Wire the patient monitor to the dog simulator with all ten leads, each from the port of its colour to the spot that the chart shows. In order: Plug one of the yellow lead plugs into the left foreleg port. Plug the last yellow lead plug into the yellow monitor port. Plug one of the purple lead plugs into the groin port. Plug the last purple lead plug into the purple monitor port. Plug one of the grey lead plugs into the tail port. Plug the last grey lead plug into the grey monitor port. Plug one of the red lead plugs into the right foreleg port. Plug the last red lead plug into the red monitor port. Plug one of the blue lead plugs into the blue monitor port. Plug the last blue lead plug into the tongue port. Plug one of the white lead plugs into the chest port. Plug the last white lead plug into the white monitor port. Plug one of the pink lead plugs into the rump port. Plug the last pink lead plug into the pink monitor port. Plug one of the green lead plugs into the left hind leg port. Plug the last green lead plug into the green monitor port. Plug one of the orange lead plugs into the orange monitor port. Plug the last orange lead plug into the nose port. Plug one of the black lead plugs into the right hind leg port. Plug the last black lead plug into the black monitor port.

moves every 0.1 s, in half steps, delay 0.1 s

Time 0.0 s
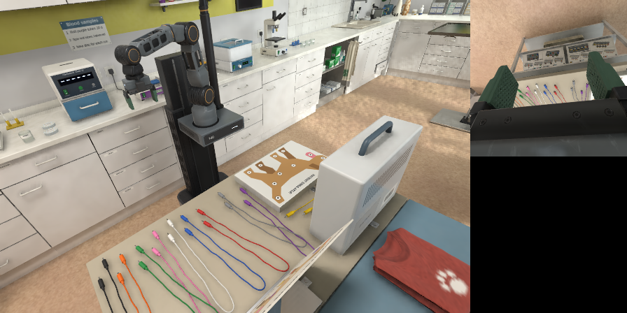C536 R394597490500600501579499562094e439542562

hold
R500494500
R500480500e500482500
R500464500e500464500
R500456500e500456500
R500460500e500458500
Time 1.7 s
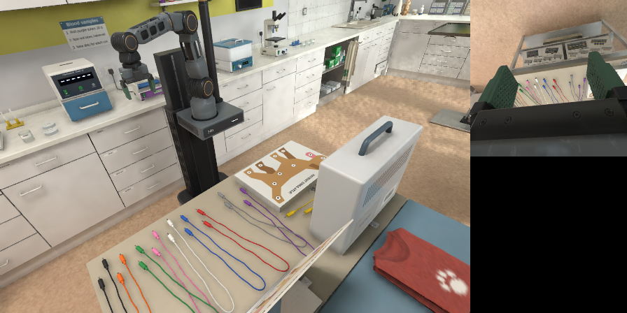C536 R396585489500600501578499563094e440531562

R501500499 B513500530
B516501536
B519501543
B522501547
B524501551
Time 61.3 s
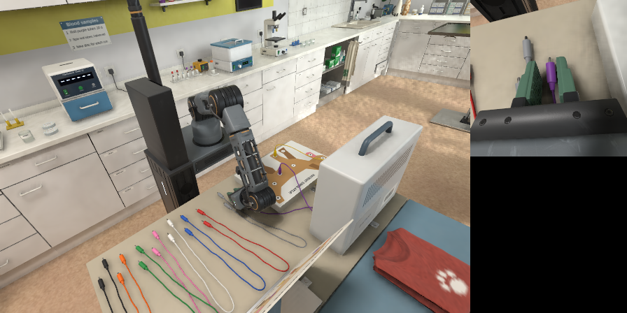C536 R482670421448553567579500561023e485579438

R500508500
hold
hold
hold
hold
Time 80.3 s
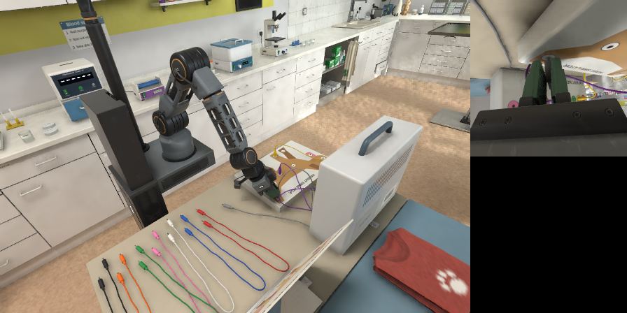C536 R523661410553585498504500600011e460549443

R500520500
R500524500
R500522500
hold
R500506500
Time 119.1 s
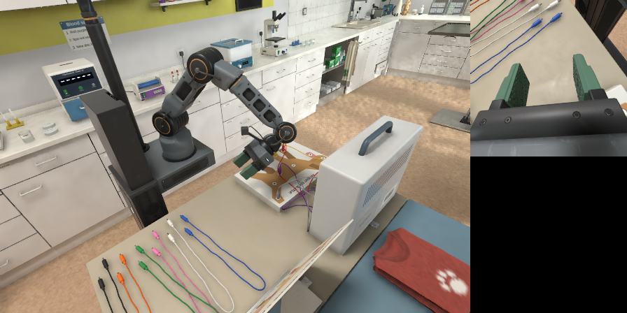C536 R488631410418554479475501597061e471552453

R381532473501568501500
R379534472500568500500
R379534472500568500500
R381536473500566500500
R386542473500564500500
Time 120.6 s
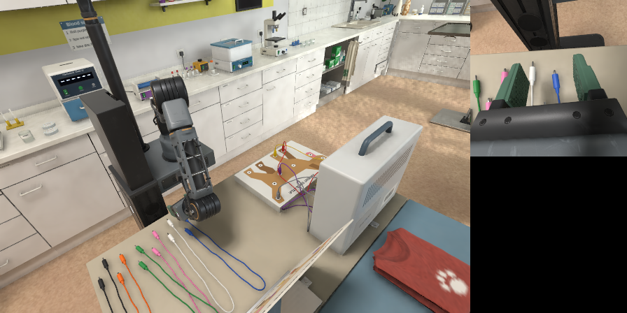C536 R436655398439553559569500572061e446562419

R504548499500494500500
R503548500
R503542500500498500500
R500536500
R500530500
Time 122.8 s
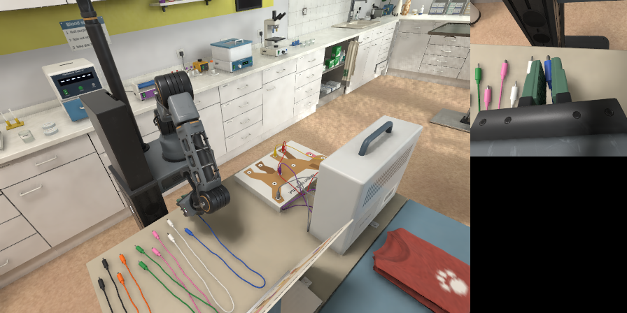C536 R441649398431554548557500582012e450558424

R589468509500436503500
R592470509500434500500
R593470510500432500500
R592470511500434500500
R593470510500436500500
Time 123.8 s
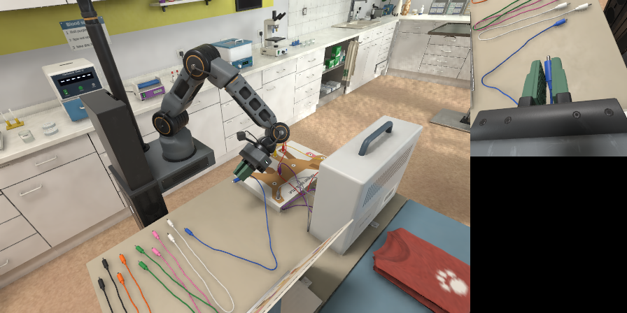C536 R493631404432553449440500580012e469549456

R602492513500434500500
R606496514501434499500
R603498514501434499500
R605500515499432499500
R603500517499432499500
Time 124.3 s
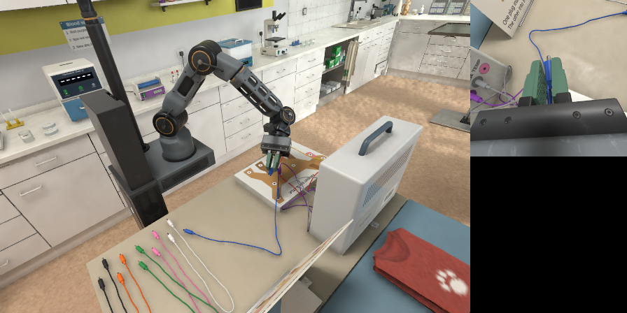C536 R521629407475553419405499530012e471548464

R605500518501432499500
R605498518501432499500
R604500520500434500500
R605508521500432500500
R599520518501436499500
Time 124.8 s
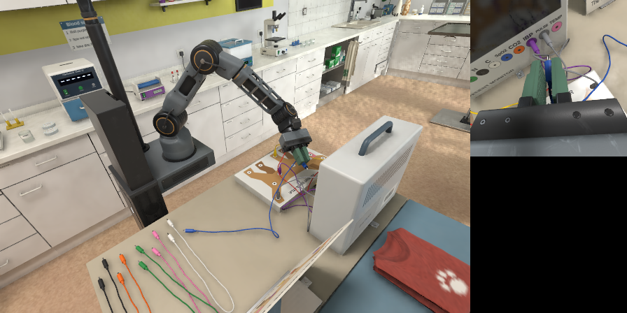C536 R550629413528553420406499467012e472549467

R576554505501454499500
R549584489501476499500
R534580477501490499500
R525560469
R518532470
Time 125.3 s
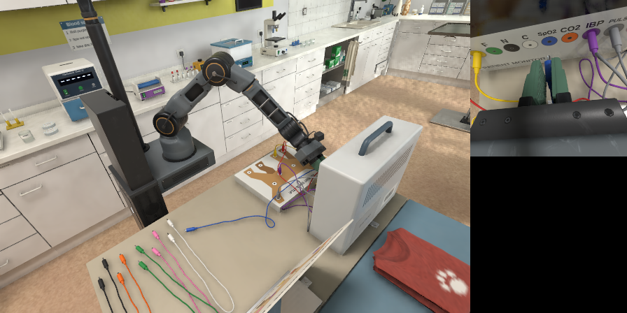C536 R569644414554553435424499436012e482559462

R511512477
R505500489
R500500494
hold
hold
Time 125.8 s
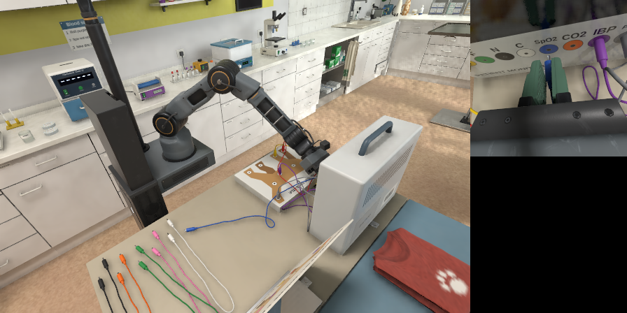C536 R572648409554553435423500436012e485564459

R501500496
R504500493
R504500493
R504500493
R507500490
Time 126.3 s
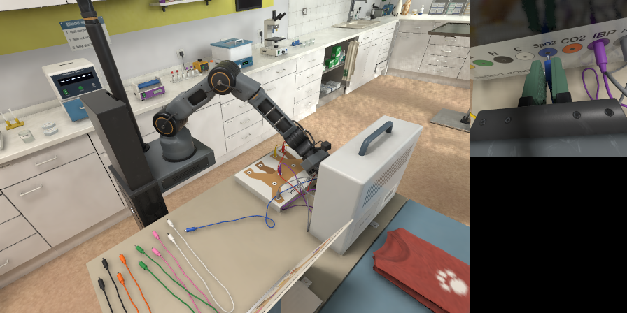C536 R573648408554553435423500436012e485565458

R510500490
hold
R504500496
R504500496499500499500
hold
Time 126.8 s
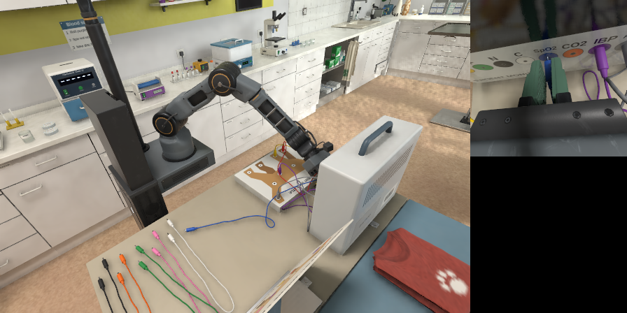C536 R574648407554554435423500436012e486566458

hold
R506500491
R510500487
R514500483
R515500481
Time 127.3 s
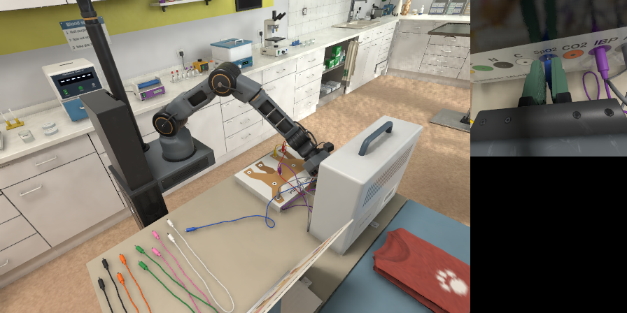C536 R574648406554554435423500436012e486566457

R514500483
R510498490
R504498496
R499500501
R497500503
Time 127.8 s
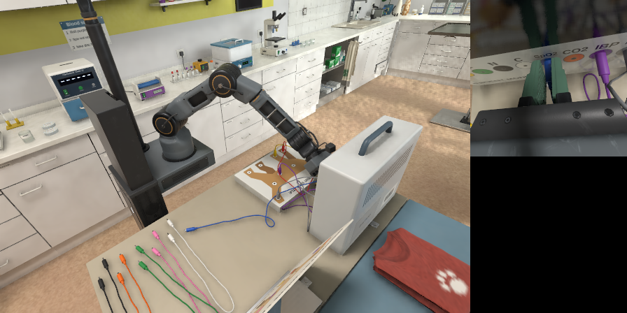C536 R575648405554554436423500436012e486567457

hold
hold
R499498499500502500511
R501498499500500500515
hold
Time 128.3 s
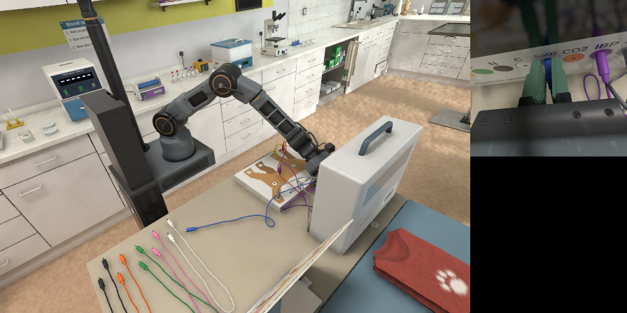C536 R575648405555553435423500436012e486567457

R501500496
R500502500500502500500
R497496503
R490470513
R479440524500500500534
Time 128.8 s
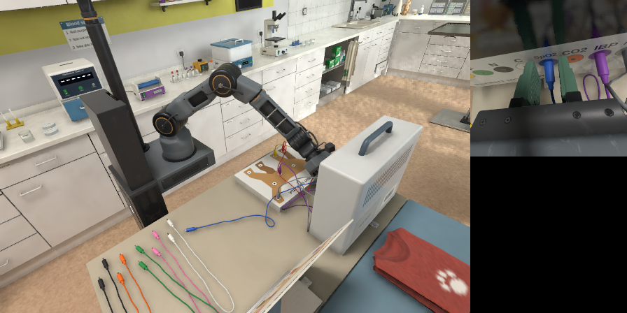C536 R575647406554553435423500436027e486567457

R466418529500504500500
R452414523500510500500
R418440501501532501500
R382476478501554501500
R367496465501564501500
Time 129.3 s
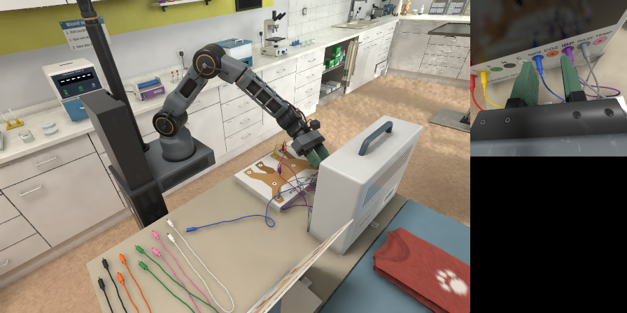C536 R563629410547553429416501445033e474551463

R362504464499568501500
R362506464499568501500
R362506467501568501500
R358508465501570501500
R359510467501570501500
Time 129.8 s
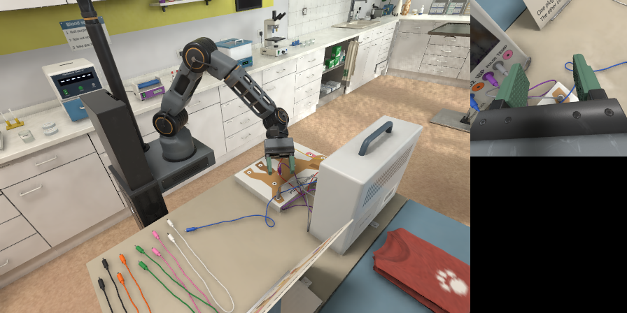C536 R522629400492553416400501510061e467546463

R362516469500570500500
R361522471499570501500
R362530472500568503500
R364536474501568501500
R365536475500568500500
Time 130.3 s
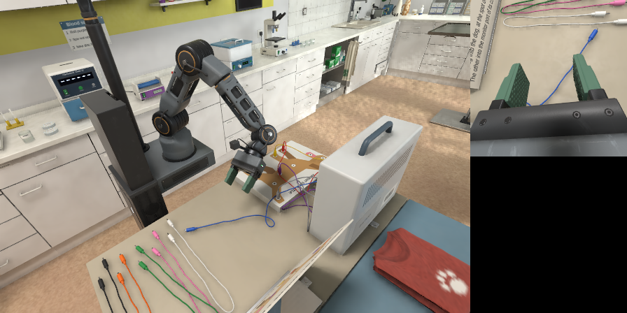C536 R484635392443553437426500567061e463546454

R367536476500568500500
R368540478501568501500
R375546479501564501500
R408558483500548500500
R442564491499532501500
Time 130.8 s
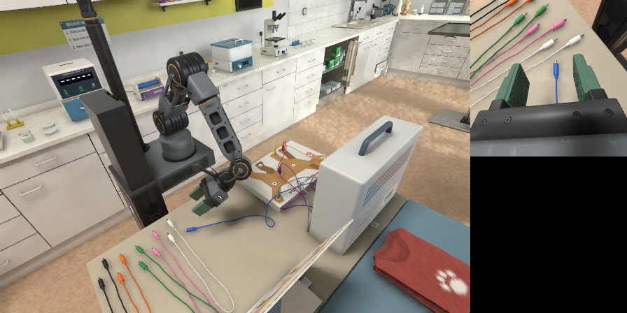C536 R450646386418554481477500597061e458551438

R473542496499516501500
hold
hold
hold
R501510499500498500463
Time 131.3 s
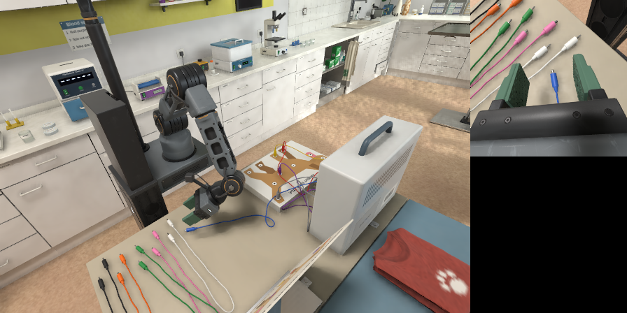C536 R445653385416553489487500599061e458557430

R500522500500496500500
R499538499500494500500
R500550497500492500500
R500548497500492500500
R500540500
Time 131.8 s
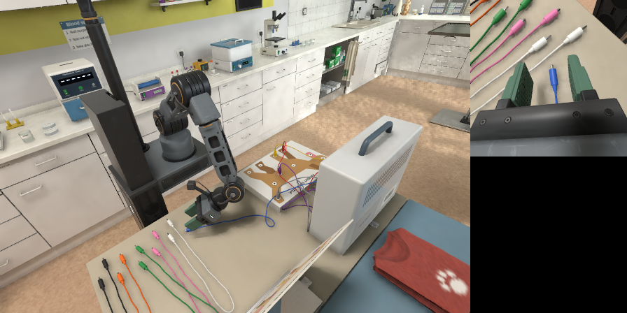C536 R445662385416553485482500598045e460562427

R500534500
R500532500501498499500
R500526500
R500514500500500500477
R500506500
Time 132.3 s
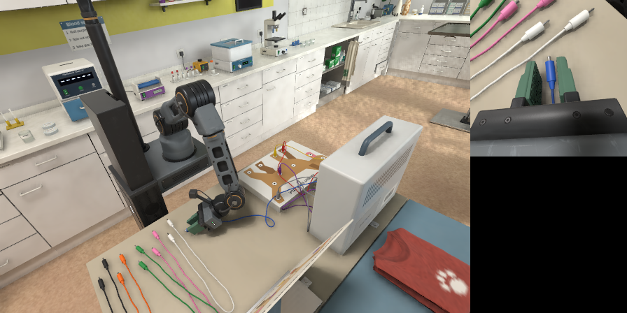C536 R445671385417553484480500598024e463568424

hold
hold
hold
R500504497
hold
hold
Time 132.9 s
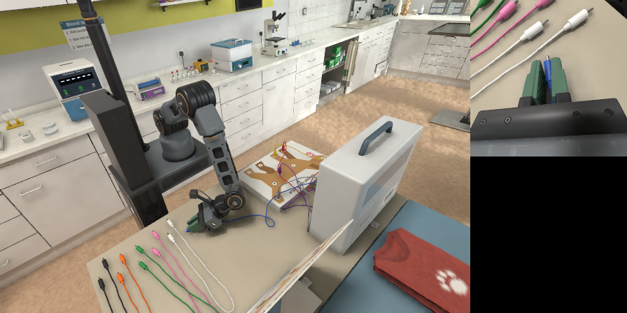C536 R445671385417553484481500598011e464568423

R500482497
R500456497
R499430501
R504418507500502497500
R524414518501506493500
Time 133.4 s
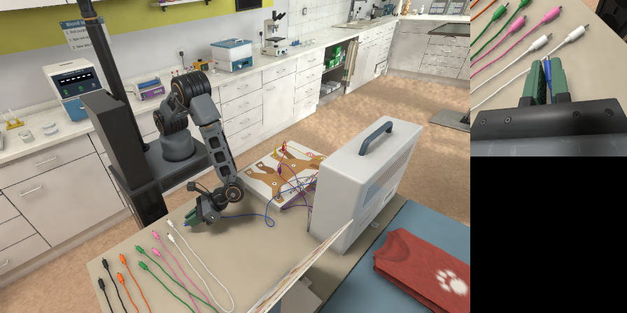C536 R445660385417554484481500598011e461562427

R546420536504510484500
R574434558504514473500
R594452575505518466500
R604460582505522463500
R607460582504524462500
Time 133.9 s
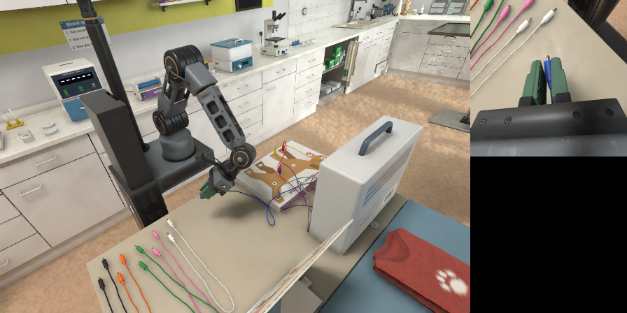C536 R463642399430571494492500600011e456547443

R607462582502522460500
R607466582499522460500
R610474582498522459500
R613482582497524458500
R616488582495524459500
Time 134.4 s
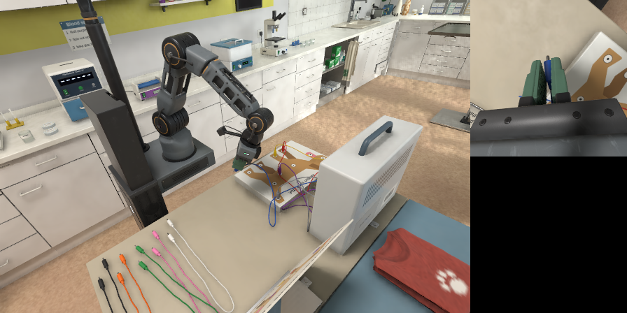C536 R493633421460592504513501599011e453540456

R617494583492524459500
R616498582491522458500
R616498582490522459500
R614496580488524461500
R614496580487524459500
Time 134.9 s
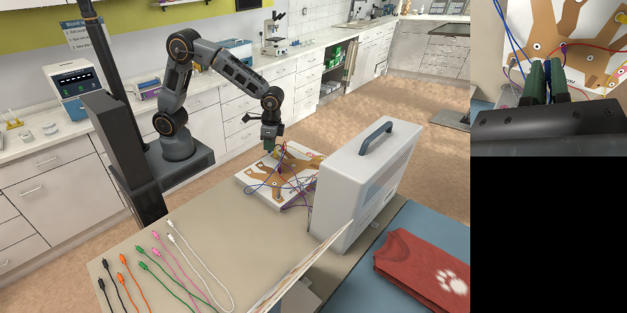C536 R524631443497600500534501594011e455539465

R616496582484522459500
R614496580482522461500
R616496579481524462500
R613498579481522465500
R604516573481520468500
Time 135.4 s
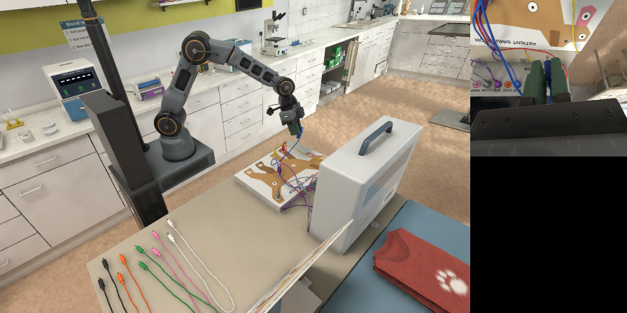C536 R554630464529594480554501584011e463542475

R587542562481518473500
R553576537487510482500
R521598515
R506594503500500497500
R501580501
